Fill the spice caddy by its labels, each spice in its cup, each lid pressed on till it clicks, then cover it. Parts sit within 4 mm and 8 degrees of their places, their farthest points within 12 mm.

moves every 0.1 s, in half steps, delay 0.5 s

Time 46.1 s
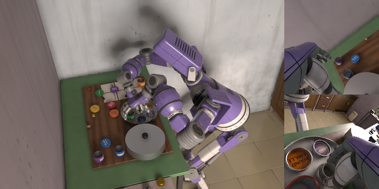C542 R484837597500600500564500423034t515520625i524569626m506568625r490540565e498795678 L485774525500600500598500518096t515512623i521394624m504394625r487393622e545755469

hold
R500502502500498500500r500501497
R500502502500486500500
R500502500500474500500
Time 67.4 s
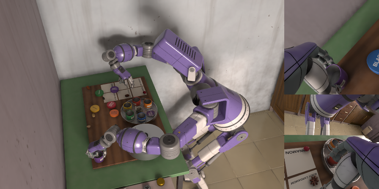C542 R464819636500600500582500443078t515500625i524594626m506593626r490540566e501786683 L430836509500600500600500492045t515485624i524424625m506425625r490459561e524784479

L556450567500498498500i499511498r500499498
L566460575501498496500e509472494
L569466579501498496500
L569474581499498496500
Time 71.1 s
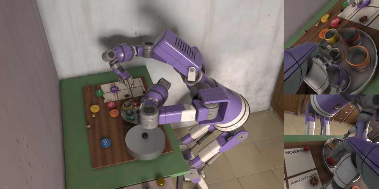C542 R464819636500600500582500443078t515500625i524594626m506593626r490540566e501786683 L500834591508600500600492501045t515485624i524425625m506425625r490457556e500776520

hold
Rt500499500i498502500m500495499
Rt500495500i496506500m499477491
Rt500491499i493509499m499456470
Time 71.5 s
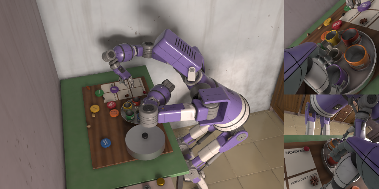C542 R464819636500600500582500443078t515500625i524594626m506593626r490540566e501786683 L501835591500600501600500501045t515485624i524425625m506425625r490457556e500775522

Rt500490498i493509498m500460455
Rm501478461
Rt500496499
hold
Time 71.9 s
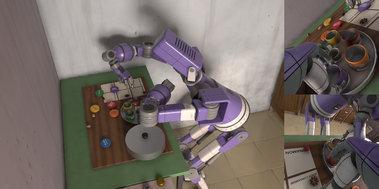C542 R464819636500600500582500443078t515499625i523595626m506589625r490540566e501786683 L501835591501600501600499501045t515485624i524425625m506425625r490457556e500775522

hold
hold
R498506498500498500500t500508502i500497501 L500502500498500502500t500485498i499508499m500507498
R497514497t500514502i500492502 Lt500495500i500503500m500502500
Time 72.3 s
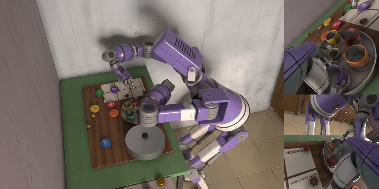C542 R464819636500600500582500443071t515489623i515606624m506544578r490540566e501786683 L501835591501600501600499501045t515485624i524425625m506425625r490457556e500775522

R497526497t500515500i500489502 L500502500500500500500t500501500i500499500m500499500
R497532495t500512495i500486497 L500498498t500501500i500499500m500499500
R497538495500498500500t500508492i500489494 L500482500t500501500i500498500m500498500
R497540495i500494495 L500462498t500502500i500498500m500498500
R497542495500498500500i500497496e499510496 L492444483t500505500i500494500m500493500r500501502
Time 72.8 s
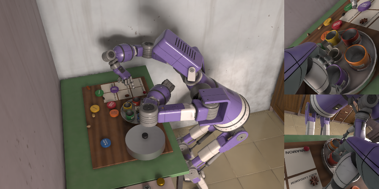C542 R464820635500600500583500444067t515492624i515604624m506543575r490540566e501787683 L501835591500600500600500501046t515485624i524425625m506425625r490457556e500775522

R497542495t500504499i500496500m500500499r500500499e499510496 L482434465t500509500i500489500m500488500r500501505
R497538495500498500500t500500499i500499497r500501500e499510496 L468442438t500512500i500486500m500485500r500502506
R499532496t498499499r500500501 L457456417t500508500r500502506
R497522497t500498499r500500501 L452470406r500501505
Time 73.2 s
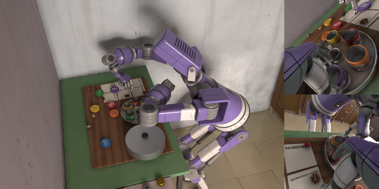C542 R463827634500600500583500445042t515508619i515587621m506543575r490540566e501790682 L501833591500600500600500501050t515488625i524423626m506423626r490457556e500773521

R500516498m500500501 L451476400r500500504
R500508500 L454484402e570502398
L455488401
L457492399
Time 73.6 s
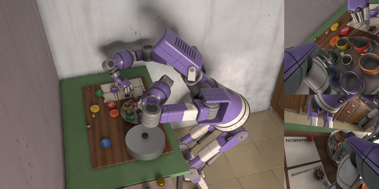C542 R462836633500600500584500446039t515510616i516584617m506543574r490540566e500792681 L495820579500600500600500501077t515500625i524408626m506407626r490460562e506767505

L459494399
L463498398
L462498396e577510448
L464500395
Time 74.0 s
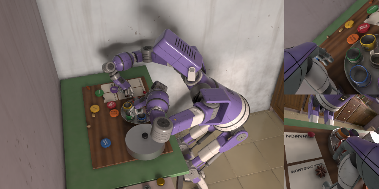C542 R462838633500600500584500446040t515509616i515585617m506543575r490540566e500793681 L486816561500600500600500501079t515501625i524407626m506406626r490460566e521768483

L469502396
L472506394
L472506392
L477508395
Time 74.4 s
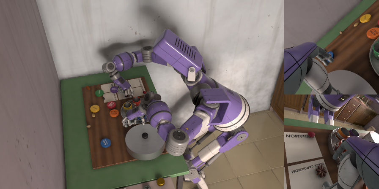C542 R462838633500600500584500446040t515509616i515585617m506543575r490540566e500793681 L478815539501600500600499501079t515501625i524407626m506406626r490460566e537771469

L476508393
L481510404e534504488
L484512418e521500495
L487510443
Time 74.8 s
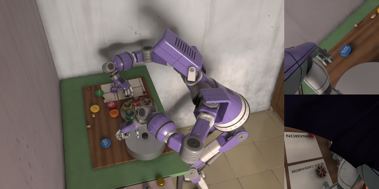C542 R462838633500600500584500446040t515509616i515585617m506543575r490540566e500793681 L471815516500600500600500501079t515501625i524407626m506406626r490460566e550775463

L491508461
L496504480
hold
hold
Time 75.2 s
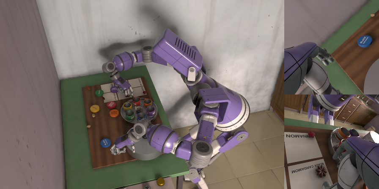C542 R462838633500600500584500446040t515509616i515585617m506543575r490540566e500793681 L466817495500600500600500501079t515501625i524407626m506406626r490460566e558776460

hold
hold
R503514505t500502497i500497496
R505528511t501508491i501492491
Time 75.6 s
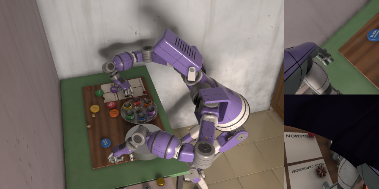C542 R462838633500600500584500446040t515509616i515585617m506543575r490540566e500793681 L465819487500600500600500501079t515501625i524407626m506406626r490460566e559777460

R505536513500502500500t501512492i501489492
R504536509t501511495i501490496
R503526505t501509498i501491499
R500514502t501509499i501489500
Ri501488500
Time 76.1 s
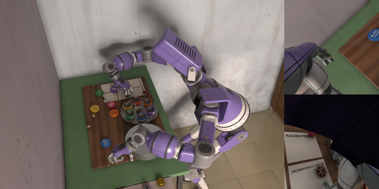C542 R463841634500600500584500446034t515513612i516580612m506543575r490540566e501794682 L465819487500600500600500501079t515501625i524407626m506406626r490460566e559777460

R500502500t500502500i500498500
Rt499495499i500498498m500500499r500500499
Rt500497499i501497497m500500497r500500497
hold
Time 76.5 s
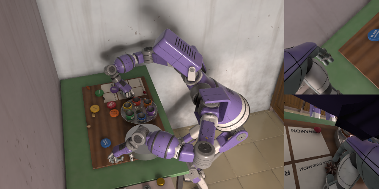C542 R463846636500600500584500445017t517524607i517569608m506543575r490540566e502796682 L465819488500600500600500501079t515501625i524407626m506406626r490460566e559777460

Rt501504499i501496499m500500497r500500497
Rm500500497r500500497
R500500500m500500497
R500502500t500501500m500500497r500501498
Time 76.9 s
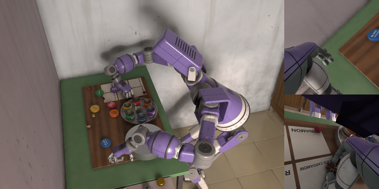C542 R463847636500600500584500445016t516523606i518565607m506543573r490540565e503796682 L465819488500600500600500501079t515501625i524407626m506406626r490460566e559777460

R500494500m500501498r500501498
R502484500i500496499m500501498
R503464495500504500500t499503499i500495499m500501498r500501498
R508446488500508500500i500496499m500500497r500501498
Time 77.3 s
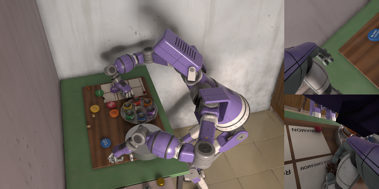C542 R463846636500600500584500445014t517525606i518564607m506543570r490540562e502796682 L465819488500600500600500501079t515501625i524407626m506406626r490460566e559777460

R519434475500516500500t500502499r500501498
R531434462500522500500m500500498e513472520
R537452453500528500500e515480519
R540472448500532498500e516494517 L500500500
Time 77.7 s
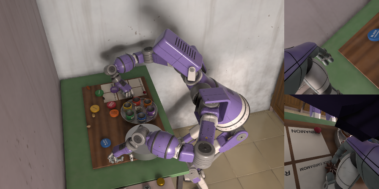C542 R464844635500600500583500445014t518525606i518564608m506544567r490541560e503795683 L465819488500600500600500501079t515501625i524407626m506406626r490460566e559777460

R540490448498532498500e516498515
R540502448498532498500t499501499
R535518455498528500500
R525530466498522500500m500500501
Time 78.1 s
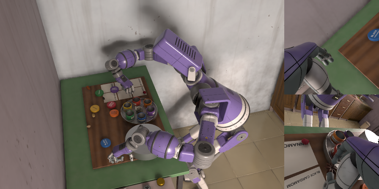C542 R469830628499600501573501432014t518526607i517564608m506544564r490543557e505790686 L465819488500600500600500501079t515501625i524407626m506406626r490460566e559777460

R514528480500512500500
R508522490500506500500
R503512497
hold
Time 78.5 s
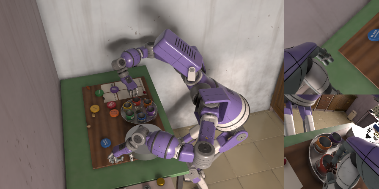C542 R477829618500600500558500419014t518526607i517564608m506545564r490543557e508790689 L465819488500600500600500501079t515501625i524407626m506406626r490460566e559777460

hold
hold
Rt500500499i501498499
R498498502t501500500i500499500
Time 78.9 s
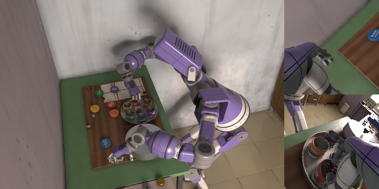C542 R480835614500600500551500414014t517525607i517564608m506545564r490543557e509792690 L465819488500600500600500501079t515501625i524407626m506406626r490460566e559777460

R498496502t500499500i500501500
Rt499498500i499502500
R500498500t499497500i499503500
R502496500t499494500i499509499m500499504r500499503
R503482505500496500500t498489504i498513500m500500506r500499505
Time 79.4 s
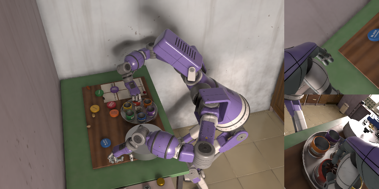C542 R480835615500600500551500414014t518525606i518564608m506545564r490543557e510792690 L465819488500600500600500501079t515501625i524407626m506406626r490460566e559777460

R507470513500490500500t498491505i498512502m500499507r500498506
R513468522500480498500t499496501m500500505r500499505
R517472531500472498500m500500503
R519478539500468500500m500500502r500500502
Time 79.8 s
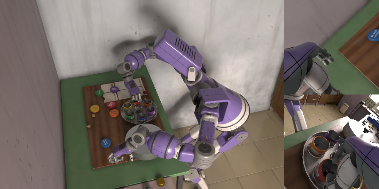C542 R479834615500600500551500414020t517521607i517569608m506544566r490542558e510792690 L465819488500600500600500501079t515501625i524407626m506406626r490460566e559777460

R522486542500464500500
R524494542500464500500
R524502544502462498500
R524514544502462500500e510494508
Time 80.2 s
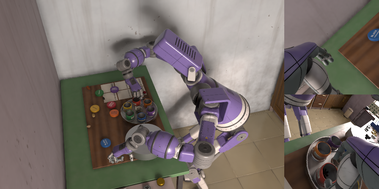C542 R483827620500600500565500424033t515514609i515580610m506544573r490540565e510790691 L465819488500600500600500501079t515501625i524407626m506406626r490460566e559777460

R524526542500464500500
R521536538500468500500
R518544533502472500500
R511540522502480500500
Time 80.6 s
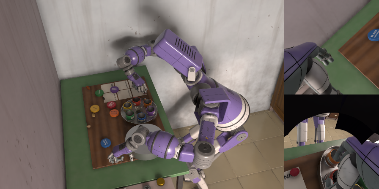C542 R487826628500600500581500441033t515514609i515580610m506543574r490540566e512789693 L465819488500600500600500501079t515501625i524407626m506406626r490460566e559777460

R507534513500488500500
R503518505500496500500
hold
R500500500
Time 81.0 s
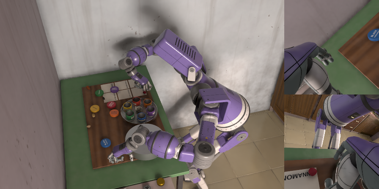C542 R492834637500600500593500464033t515514609i515580610m506543574r490540566e516789695 L465819488500600500600500501079t515501625i524407626m506406626r490460566e559777460

hold
R500502500t501503498i501497497
R499514506t501509498i501492498
R501528512t502512498i502488498
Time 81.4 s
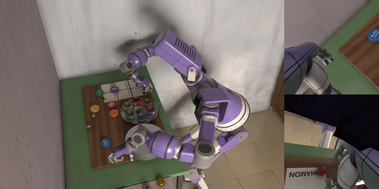C542 R492838638500600500594500467033t515514609i515580610m506543574r490540566e516791696 L465819488500600500600500501079t515501625i524407626m506406626r490460566e559777460

R502536516t501511499i501489499
R501534514t501508500i502488500
R499524506i501489500
R498514502t500503500i500495500
Rt500497499i500500499
Ri501498498m500500499r500500499
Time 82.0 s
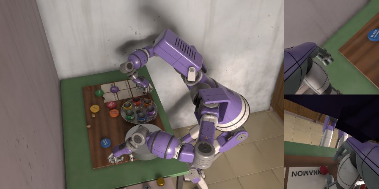C542 R492842640500600500594500467018t517524607i517570608m506543574r490540566e518791696 L465819488500600500600500501079t515501625i524407626m506406626r490460566e559777460

Rt500500498i501496497m500500497r500500497
Ri501495498
Rt500505499i500494499m500500497r500500497
Rm500500497r500500497
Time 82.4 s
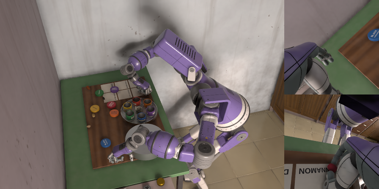C542 R492846641500600500594500467009t517528607i518562608m506543574r490540566e518792697 L465819488500600500600500501079t515501625i524407626m506406626r490460566e559777460

Rt500505499i501494498m500500497
Ri501492497m500500497r500500497
R500498500m500500497
R500490498t500502498i501493497m500500497r500501497
